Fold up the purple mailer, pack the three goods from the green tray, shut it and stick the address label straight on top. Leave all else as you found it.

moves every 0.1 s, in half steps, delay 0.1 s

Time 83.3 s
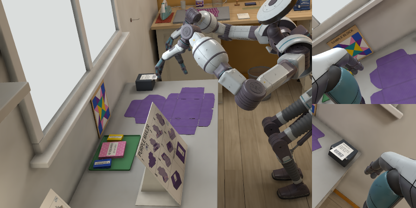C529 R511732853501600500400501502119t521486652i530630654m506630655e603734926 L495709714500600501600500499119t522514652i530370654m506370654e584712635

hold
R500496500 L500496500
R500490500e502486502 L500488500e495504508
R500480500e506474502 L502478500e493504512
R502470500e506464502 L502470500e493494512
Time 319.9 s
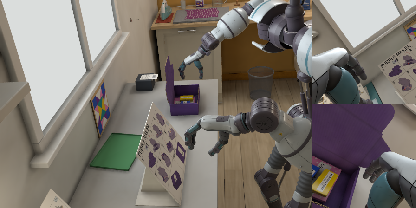C529 R526748778498600500403498524089t521503653i530613654m506613654e652637790 L516687507460591513587542473050t521477653i530407654m506407654e648718480

B486467478
B485465477
B484464476
B484463476
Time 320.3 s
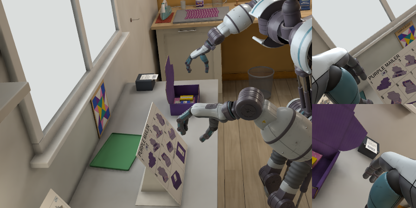C529 R540748802498600501405498531089t521503653i530613654m506613654e664637804 L510687533461591515584542467050t521477653i530407654m506407654e640718495

B484462475
B483461474
B483460474
B483460474
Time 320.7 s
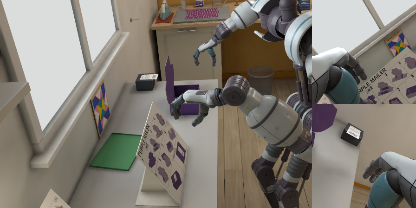C529 R555748826499600501407498538089t521503653i530613654m506613654e679637819 L506687560462591518582542461050t521477653i530407654m506407654e632718513

B482460474
B482460473
B483460473
B483461474
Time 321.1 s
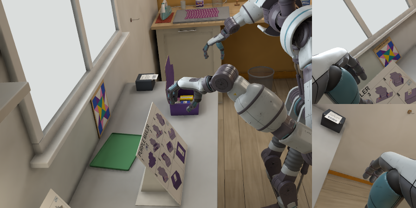C529 R573748851499600501411498545089t521503653i530613654m506613654e696637833 L503687589464591521578542454050t521477653i530407654m506407654e626718532

B483461475
B484462476
B484464476
B485465477
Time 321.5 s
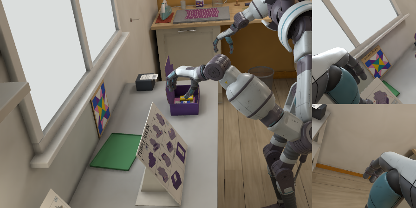C529 R592748873499600501414498552089t521503653i530613654m506613654e714637846 L503687618465591524575542449050t521477653i530407654m506407654e621718551

B486467478
B486468479
B487470480
B488472482
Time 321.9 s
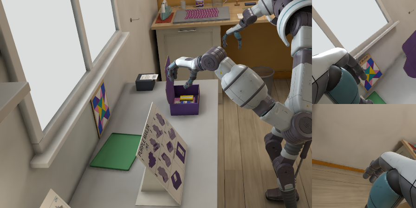C529 R611748891499600501418498557089t521503653i530613654m506613654e730637856 L504687642467591526571542444050t521477653i530407654m506407654e618717568

B489475483
R499500498 B490477485
B492480487
B493482488
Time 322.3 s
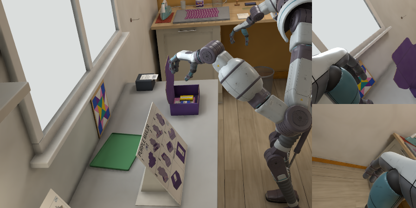C529 R624748903499600501421498561089t521503653i530613654m506613654e743637863 L507687659468591527569542440050t521477653i530407654m506407654e616718581

B494485490
B495488492
B496491494
B497493496
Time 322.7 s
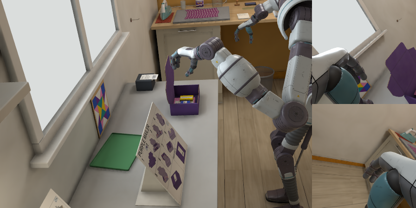C529 R635748911499600501423498564089t521503653i530613654m506613654e751637867 L508687672469591529566542438050t521477653i530407654m506407654e615718589

B498496498
hold
hold
hold
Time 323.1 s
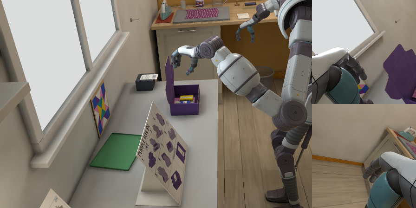C529 R637748913499600501423498564089t521503653i530613654m506613654e753637868 L509687675469591529566542438050t521477653i530407654m506407654e615718591

E509500
E533500
E563500
E588500
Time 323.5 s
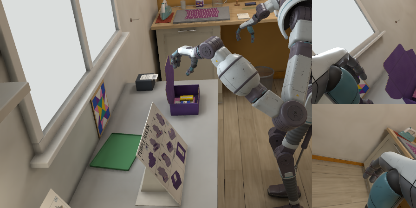C529 R637748913499600501423498564089t521503653i530613654m506613654e753637868 L509687675469591529566542438050t521477653i530407654m506407654e615718591

E594500
E577500
hold
hold
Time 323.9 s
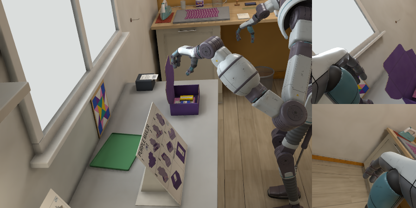C529 R637748913499600501423498564089t521503653i530613654m506613654e753637868 L509687675469591529566542438050t521477653i530407654m506407654e615718591

hold
hold
hold
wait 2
R465482476495496505500t500504500i500496500m500497500 L495506507501496494500t500498500i500502500m500502500
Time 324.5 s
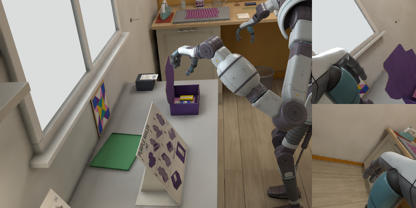C529 R637748913499600501423498564089t521503653i530613654m506613654e753637868 L509687675469591529566542438050t521477653i530407654m506407654e615718591

R426466451489492507500t500508500i500493500m500494500 L488514516503492488500t500496500i500504500m500505500
R402474437487490508500t500511500i500490500m500491500 L482518518504490485500i500504500
R396494436487490508500t500512500i500489500m500489500e449524544 L482518518504492485500t500496500i500504500m500505500
R394502436487490508500t500512500i500489500m500489500e441536547 L484516518504492485500t500497500i500504500
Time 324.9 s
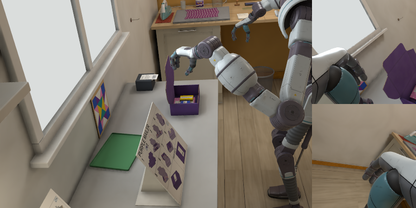C529 R625744905495600495421499561076t521510653i530606654m506608654e748636873 L508690677475592529572538442043t521474653i530410654m506411654e612718593

R396502438487490508500t500510500i500489500m500489500e433532548 L488514518504490485500t500501500i500500501m500499500
R398504440487490508500t500507500i500495500m500495500e425526549 L484524514506490485500t500496500i500503500m500501500
R396502440489490509500t500501500i500495500m500495500e421528546 L475530511507490487500t500500501i500501500
R392498440489490509500t500502500m500497500e415524545 L473532509507490487500t500499500i500503499m500501500
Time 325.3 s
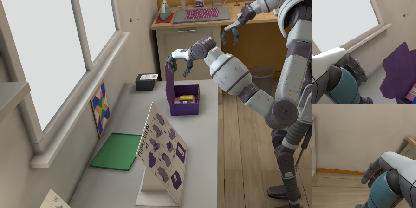C529 R602744891490598484417501555051t521523653i530593654m506595654e733643883 L504694681483593531579532448040t521472653i530412655m506412654e608719596

R394498438487492508500t500499500i500499500m500499500e409518543 L473536509506490485500t500493499i500505499m500503500
R394492438487492506500t500506500i500496500m500498500e404510542 L473532509507490487500t500499500i501500500m500501500
R396490438489492505500t500501500i500500501m500499500e400512536 L473530509508490487500i500499500
R400490438491490505500t500503500i500498500 L473530509508490487500m500499500
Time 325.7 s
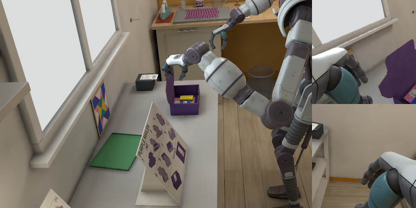C529 R579744877487596475413501549048t521524653i530591654m506593654e714647893 L499701683491593535586525455031t522467653i530417654m506415654e605721601

R399490434491492505500t500499500i500502500 L473532509508490487500
R397484434489492507500 L471522508511488489500
R399486432489492505500 L473526507511488489500
R401484431490494503500 L475526507511490489500
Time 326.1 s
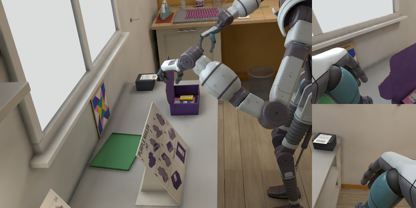C529 R557741863485593467410501544045t521525653i530591655m506592654e691647899 L493707685497591541591519464035t521470653i530414654m506414654e602724606

R403484429492494503500 L475526507511490489500
R403484427493494505500 L477526511511488489500
R404484425490494503500e389494495 L481526512511488489500
R404484425490494503500e388492489 L484524514511488489500
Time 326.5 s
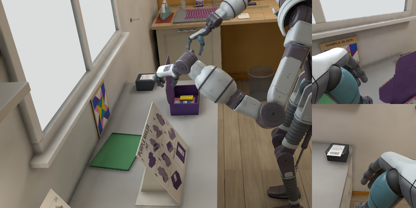C529 R535738848485590460408502539046t521525653i530592655m506592654e667647901 L488713687502588548595513472035t521470653i530414654m506414654e600727610

R404482425492494503500e391494485 L486522514511488489500
R406486423492494503500e391498479 L486522514511488491500
R408486422492494503500e392498473 L486526514513488490500
R408488422492496503500e395500468 L490526515513488490500
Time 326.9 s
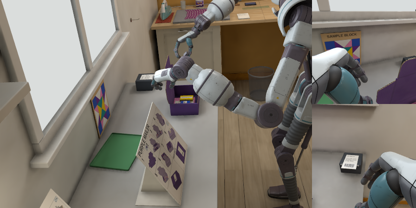C529 R517735834486588454406503535046t521525653i530592655m506592654e643646897 L485717690505584555598507480035t521470653i530414654m506414654e600730615

R408488420494496503500e397502462 L496528519513488490500
R410494418494496501500e398504456 L500534520513488490500
R408492418492496503500e401504451 L500530520513488492500
R410502420490494503500e403508447 L500534518513488490500
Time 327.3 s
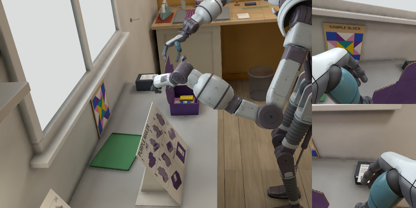C529 R495732814488585448405505530046t521525653i530592655m506592654e620646889 L484724695506577564600501490035t521470653i530414654m506414654e602735621

R418514425490494501500e411514446 L502534518511488491500
R448508454e445512464 L499516512507492495500
R480500484e484506488
Re502504502
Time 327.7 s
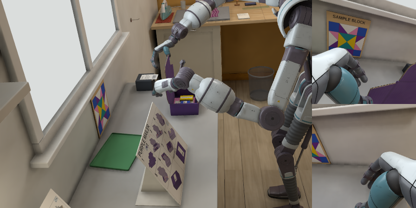C529 R479733800489581443404506526046t521525653i530592655m506592654e602647879 L484730699505571570600495498035t521470653i530414654m506414654e605740625

hold
hold
hold
hold
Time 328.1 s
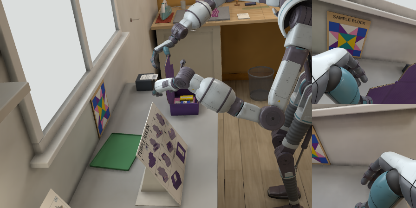C529 R479733799488581443404505527046t521525653i530592655m506592654e602647879 L484729699505571570600495498035t521470653i530414654m506414654e605740625

L498504500
R500502500 L498502500
hold
hold
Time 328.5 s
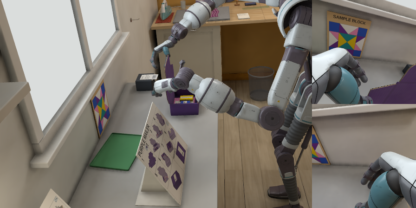C529 R478733799488581443404505527046t521525653i530592655m506592654e602647879 L483730699505571570600495498035t521470653i530414654m506414654e605740625

hold
R501504492 L502510518t500497499i500501500m500502500
R504508481 L504516536i500499500m500500501
R505512477 L507520545t501492499i500502500m500501500
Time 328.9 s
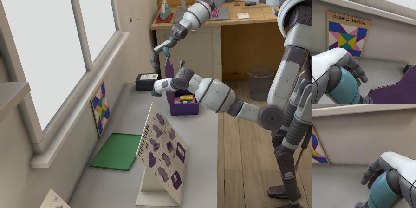C529 R478734799488581443404505527046t521525653i530592655m506592654e602648878 L483730700505571570600495498035t521470653i530414654m506414654e605740626

R504510479 L505518544500498500500t500499500m500502500
R506510479 L505518542t500499500i500501500
R506510479 L505518540t500494499i500505499m500504499
R503506488 L505512526t500502501i500501501m500501500
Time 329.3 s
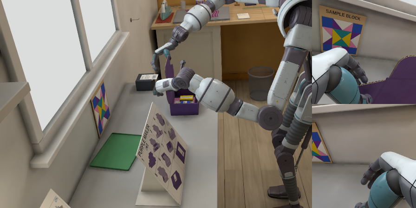C529 R479736795489581443404505527046t521525653i530592655m506592654e601651877 L484734708504571570600495499028t522465653i530416654m506416654e606743631

Lt500498500i500501500m500501500
Lt499505501i500498501m500499501
Lm500499500
hold
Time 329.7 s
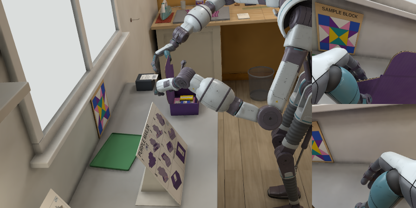C529 R480737792488581443404505527046t521525653i530592655m506592654e600652877 L485736713504571570600495499027t522465653i530417654m506417655e606744633

R500500500
R502500500
R502498500
hold
hold
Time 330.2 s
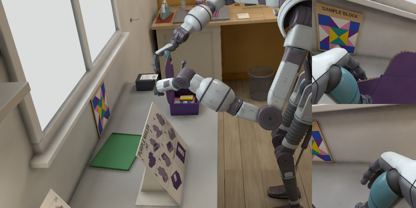C529 R480737792488581443404505527046t521525653i530592655m506592654e601652877 L485736712504571570600495499030t521467653i530416655m506417654e606744633

hold
Lt500498500i500503500m500501500
Lt500494500i500506500m500505500
Li500506500
Lt500495500i500506500m500505500
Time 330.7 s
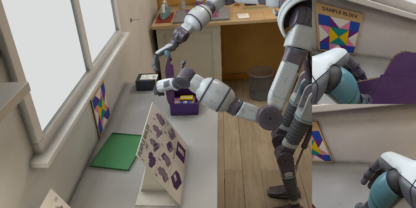C529 R480737792488581443404505527046t521525653i530592655m506592654e601652877 L485736712504571570600495499026t521465653i530419655m506418654e606744633

Lt500496500i500506500m500505500
Lt500496500i500506500m500505500
Lt500496500i500506500m500505500
Lt500495500i500506500m500505500
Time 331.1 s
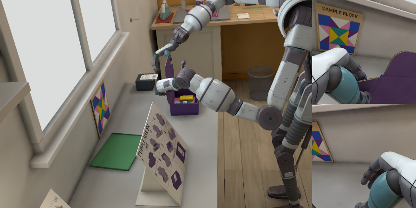C529 R480737792488581443404505527046t521525653i530592655m506592654e601652877 L485736712504571570600495499012t521459653i530427655m506426654e606744633

Lt500495500i500507500m500505500
Lt500495500i500506499m500505500
Lt500500499m500505500
Lt500499499m500502500
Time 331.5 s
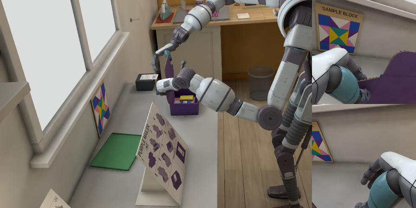C529 R480737792488581443404505527046t521525653i530592655m506592654e601652877 L485736712504571570600495499001t522454654i530434655m506431655e606744633

Lt500493498i500505498m500501499
Lt501485496i500508497m500501498
Lt502481494i500511496m500503498
Lt502483494m500504498
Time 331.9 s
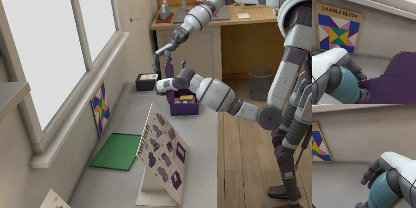C529 R480737792488581443404505527046t521525653i530592655m506592654e601652877 L485736713504571570600495499000t521453653i530435654m506432654e606744633

L500498500
hold
Lt502485495
hold
R504500500
R517502494500498502500
R531504490500496502500e515498510
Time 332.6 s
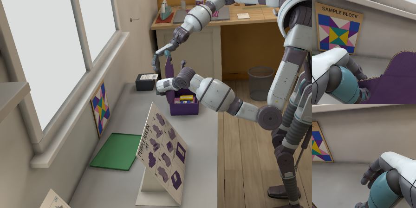C529 R481737792488581443404505527046t521525653i530592655m506592654e601652877 L485736713504571570600495499000t522452653i531435655m506432654e606744633

R539502489498492500500e518492512
R539496489498488500500e518488512
R537500488498486500500e511486509
R534500480496482500500e504478503
